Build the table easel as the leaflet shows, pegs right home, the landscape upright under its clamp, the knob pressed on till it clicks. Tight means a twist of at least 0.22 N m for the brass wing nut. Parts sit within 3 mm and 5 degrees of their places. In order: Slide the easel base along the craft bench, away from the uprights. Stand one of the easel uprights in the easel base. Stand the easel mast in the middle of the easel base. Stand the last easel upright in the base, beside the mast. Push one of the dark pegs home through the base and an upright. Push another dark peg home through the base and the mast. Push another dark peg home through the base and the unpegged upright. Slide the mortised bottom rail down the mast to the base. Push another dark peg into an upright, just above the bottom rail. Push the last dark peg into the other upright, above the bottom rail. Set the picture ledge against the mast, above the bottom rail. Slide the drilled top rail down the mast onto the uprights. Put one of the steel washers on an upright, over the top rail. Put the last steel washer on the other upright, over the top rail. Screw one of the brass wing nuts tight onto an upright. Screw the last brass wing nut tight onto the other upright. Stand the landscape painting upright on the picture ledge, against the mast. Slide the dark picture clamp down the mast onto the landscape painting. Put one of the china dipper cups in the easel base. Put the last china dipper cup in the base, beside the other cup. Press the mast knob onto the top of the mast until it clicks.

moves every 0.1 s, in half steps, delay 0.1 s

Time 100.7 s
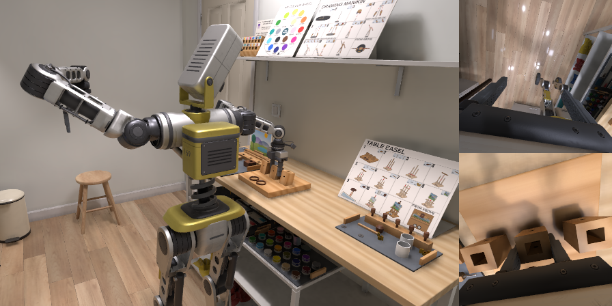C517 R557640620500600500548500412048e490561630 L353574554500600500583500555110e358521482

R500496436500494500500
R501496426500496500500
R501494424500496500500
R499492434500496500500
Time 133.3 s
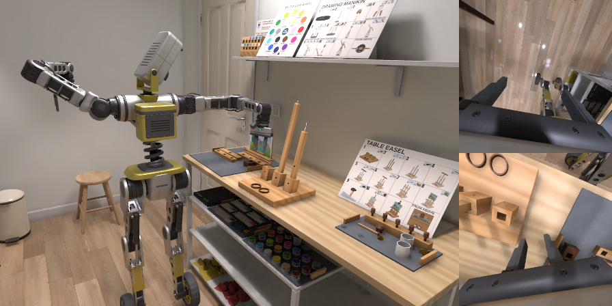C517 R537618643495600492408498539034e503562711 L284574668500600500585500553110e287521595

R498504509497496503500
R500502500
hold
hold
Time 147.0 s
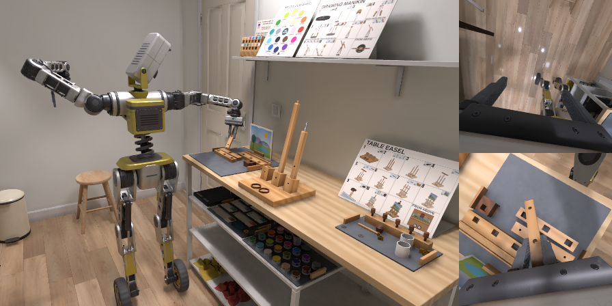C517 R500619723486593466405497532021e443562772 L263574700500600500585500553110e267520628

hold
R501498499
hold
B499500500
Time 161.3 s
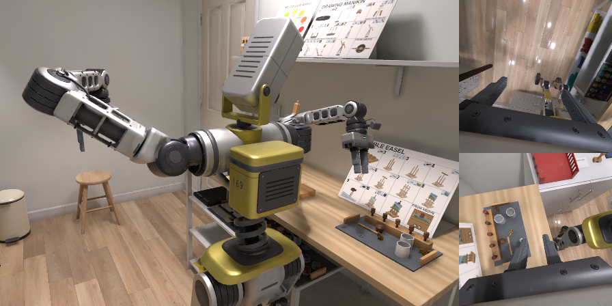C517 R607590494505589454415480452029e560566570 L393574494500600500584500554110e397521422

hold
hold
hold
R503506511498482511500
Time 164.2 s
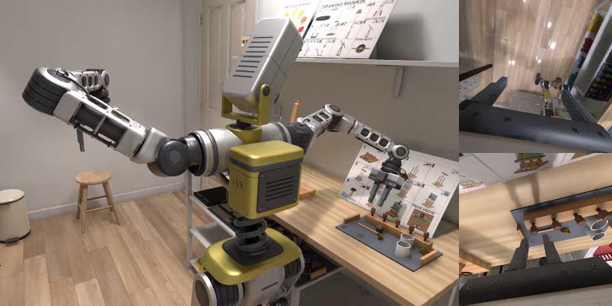C517 R638632523462590477552500415029e595554556 L393574494500600500584500554110e397521422

R499520499
R501526499
R500526500
R500520500
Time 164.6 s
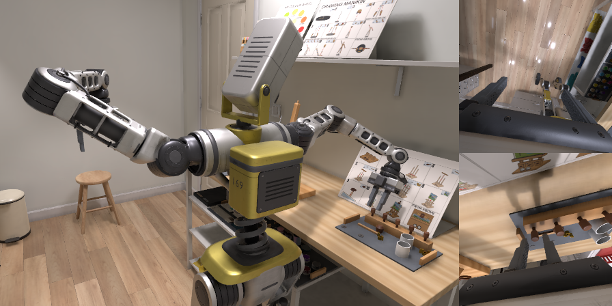C517 R638638523462590477552500414029e597555555 L393574494500600500584500554110e397521422

R500512500
R500506500
hold
hold
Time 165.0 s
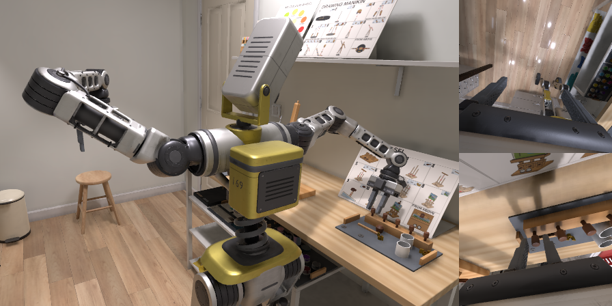C517 R638639523462590477552500414029e598556554 L393574494500600500584500554110e397521422

R500500500500500500470
hold
hold
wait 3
R500490500
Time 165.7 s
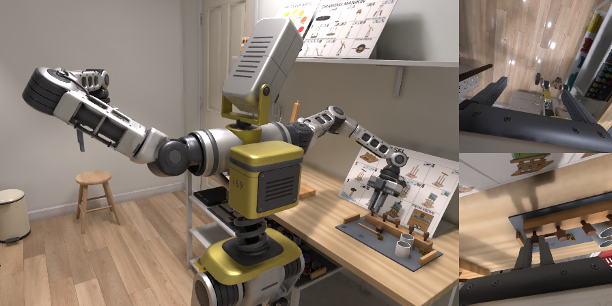C517 R638639523462590477552500414014e598556554 L393574494500600500584500554110e397521422

R500478500
R500470500
R500466500
R500466500
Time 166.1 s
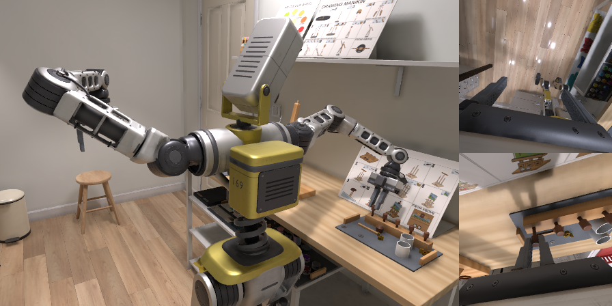C517 R638634523463590477552500414014e596554556 L393574494500600500584500554110e397521422

R499470499
R500466492496500499500
R503456476489500498500e489504509
R506434446476502497500
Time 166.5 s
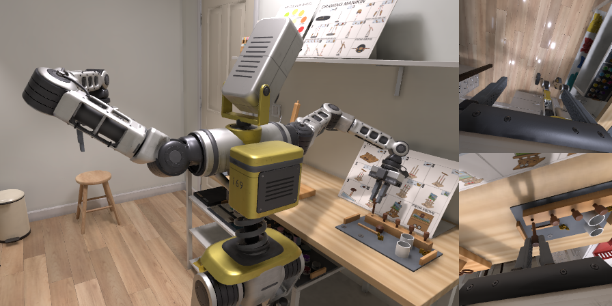C517 R638626522463590475552498414014e593553557 L393574494500600500584500554110e397521422

R509410416463504496500
R509396408456506495500
R506392411453506492500
R501386416451506491500
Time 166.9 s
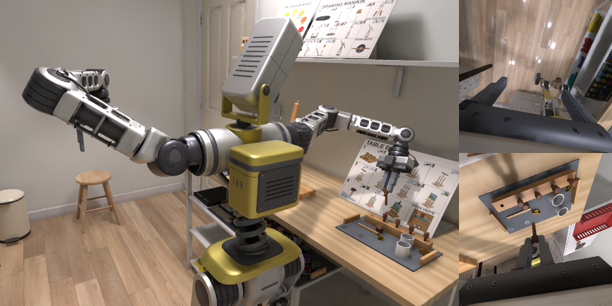C517 R640606504465581453548472417014e592556558 L393574494500600500584500554110e397521422

R495382422451508491500
R490378431451510491500
R487372440451510488500
R482368448450508487500
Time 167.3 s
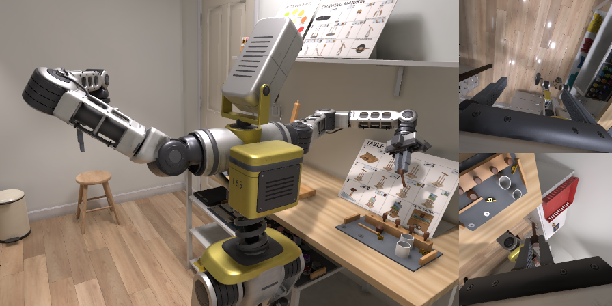C517 R638580488467562429540441430014e592559558 L393574494500600500584500554110e397521422

R477368457450508487500e504524498
R469366469451510485500
R464364478450510484500
R458364489450510484500
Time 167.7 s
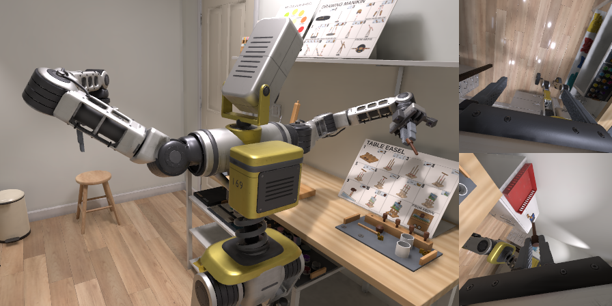C517 R632551480468537413527415454014e593563558 L393574494500600500584500554110e397521422

R452368499450510484500
R445370509448508482500
R439374520447508481500
R433380531448506482500
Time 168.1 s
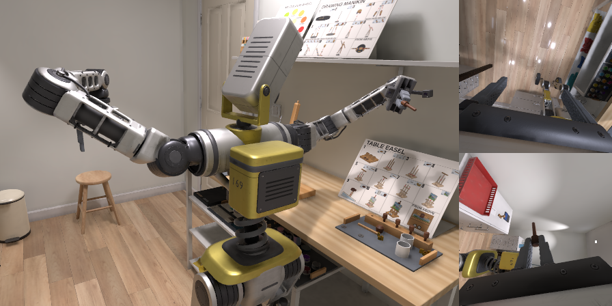C517 R621522481464507407512401488014e593567558 L393574494500600500584500554110e397521422

R430386541448506482500e500528497
R423394551448504482500e503530494
R418402560447504484500e497532497
R415412572444504487500
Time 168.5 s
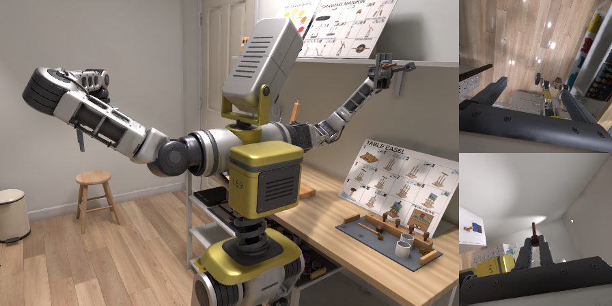C517 R604498491460477411499403526014e593573557 L393574494500600500584500554110e397521422

R414422579444502490500
R413432586444502493500
R414444594445502495500
R414456603443502500500
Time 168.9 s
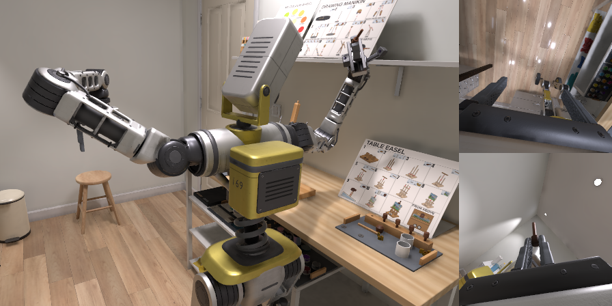C517 R585482508456447428493422562014e590582557 L393574494500600500584500554110e397521422

R424468601446502502500
R455484564466502501500
R487496520
hold
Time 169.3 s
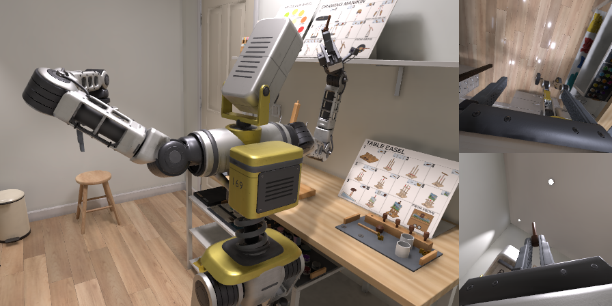C517 R572476526456427448494445583014e588588555 L393574494500600500584500554110e397521422

hold
R468496552476504502500
R439496605451506509500
R433506626444506514500
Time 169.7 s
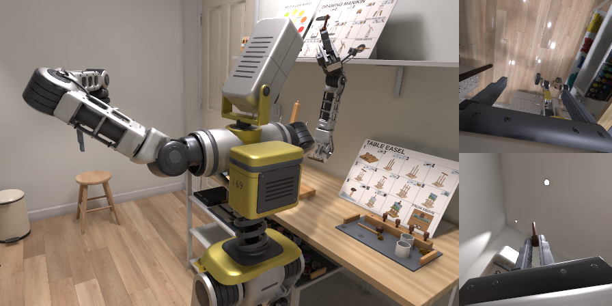C517 R568476533456420459496456590014e588593553 L393574494500600500584500554110e397521422

R440516627444510514500
R449530627443514515500
R455544627444516517500
R460556626445516515500
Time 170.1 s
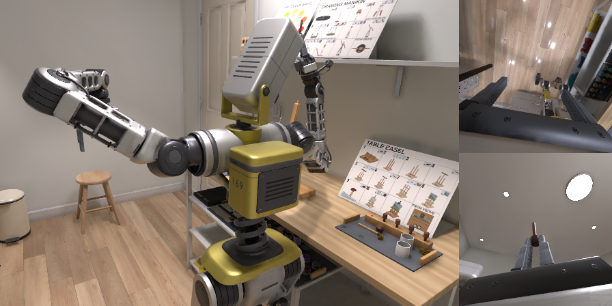C517 R555481561465406500507497600014e587603547 L393574494500600500584500554110e397521422

R464566622445518515500
R470576616447520514500e498524479
R472586610448522512500e489522485
R473596603448522509500e487522488
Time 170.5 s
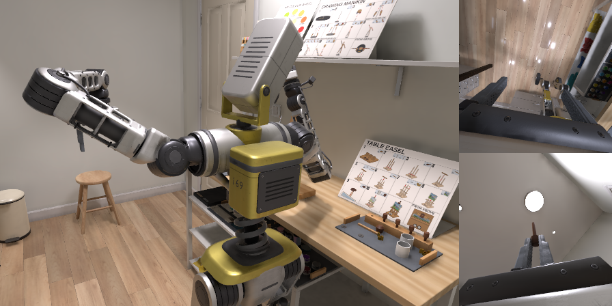C517 R548496587479411541519538591014e586609543 L393574494500600500584500554110e397521422

R477604596448522509500e484522491
R480612587449522508500e478522491
R479618579451524506500e474522493
R480624569451524504500e469524493
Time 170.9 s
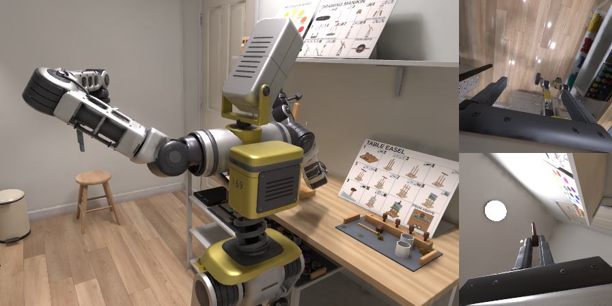C517 R543520607494433574529570566014e581614541 L393574494500600500584500554110e397521422

R481626559449522502500e463524493
R481632550448522501500
R479636541449524499500
R481638529449522497500
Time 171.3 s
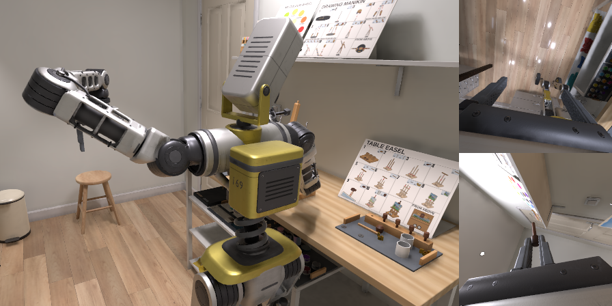C517 R538548620510466593536589529014e572620538 L393574494500600500584500554110e397521422

R481638518449522494500
R482642508447522492500
R483642498447522492500
R482640487446522491500
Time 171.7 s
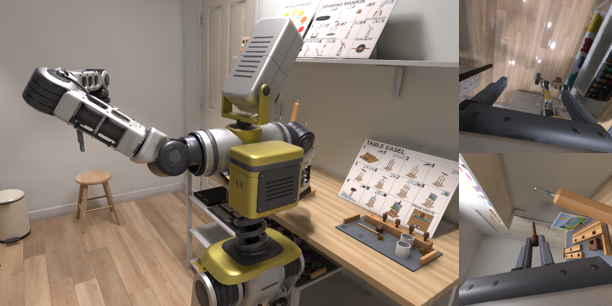C517 R534579623525502597542590487014e562625535 L393574494500600500584500554110e397521422

R482638475446522488500
R481636464444522487500
R484632455443522486500
R486618450446520485500
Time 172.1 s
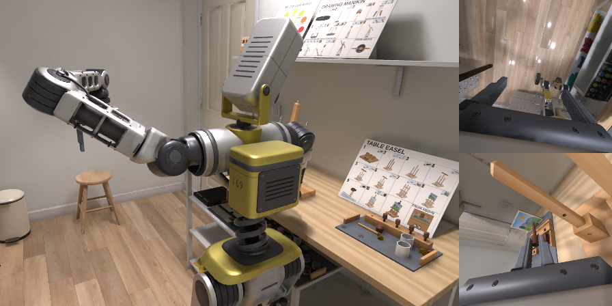C517 R530610617543537582544571445014e551628531 L393574494500600500584500554110e397521422

R491602451453518486500e451510477
R497580462463514490500e452510472
R503556473474510493500e462508473
R504530487486504495500e479504484
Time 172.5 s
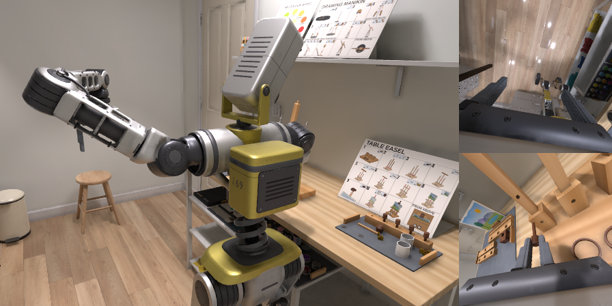C517 R529630607556556561541545421014e542630525 L393574494500600500584500554110e397521422

hold
hold
hold
hold
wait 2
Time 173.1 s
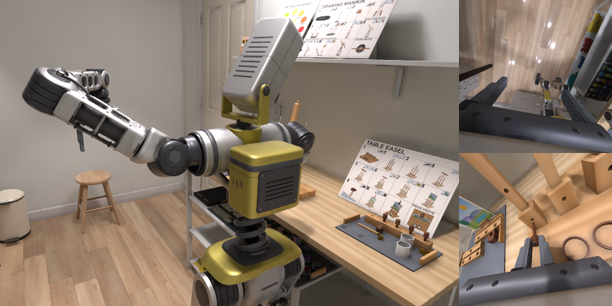C517 R529632606557558558541541419014e541630525 L393574494500600500584500554110e397521422

hold
R499500501
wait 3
R503498500
R506498503
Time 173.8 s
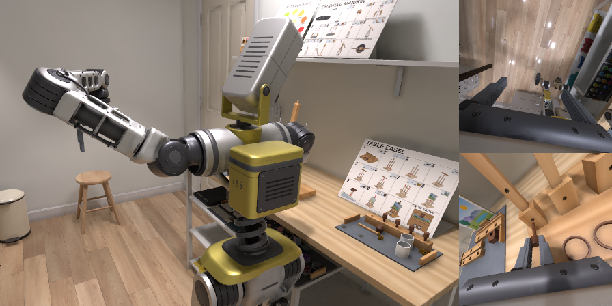C517 R529632607557558558541541419014e541630525 L393574494500600500584500554110e397521422

R510498504500500503500
R512500505
R510502507
R506504505
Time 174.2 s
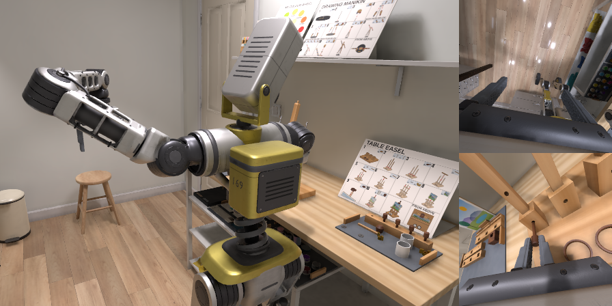C517 R531632608557558558541542419014e542630525 L393574494500600500584500554110e397521422

R503504506
R502504504
R503504503
R504502504
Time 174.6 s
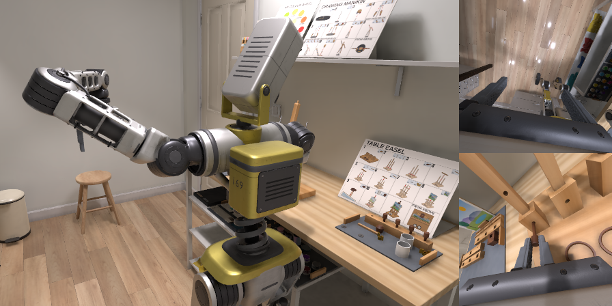C517 R532633609557558558541542419014e543630525 L393574494500600500584500554110e397521422

R507502504
R509502505
R509502505
R510502507
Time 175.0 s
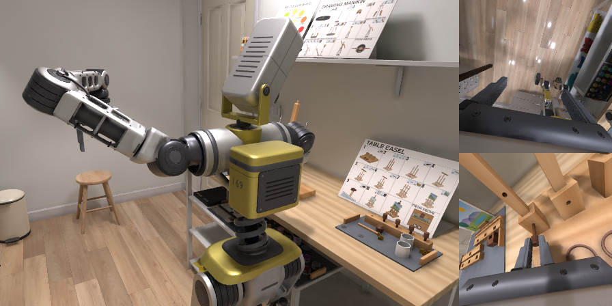C517 R534634610557558558541542419014e544630526 L393574494500600500584500554110e397521422

R510502507
R510502507
R509502505
R509502505
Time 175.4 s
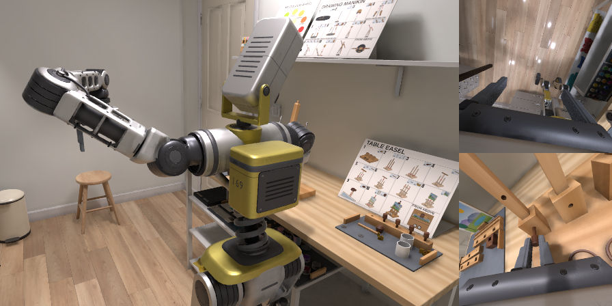C517 R536634611557558558541542419014e545630526 L393574494500600500584500554110e397521422

R509502505
R510502507
R510502507
R510502507
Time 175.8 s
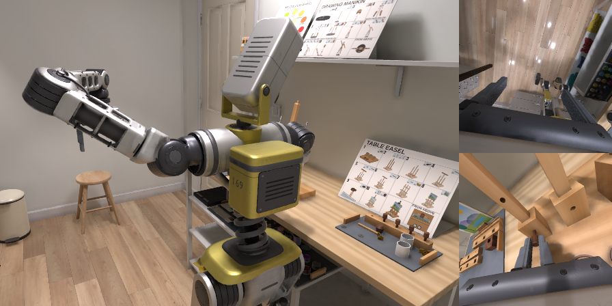C517 R538635612556559558541542419014e546630526 L393574494500600500584500554110e397521422

R510502507
R510502507
R510502507
R510502507
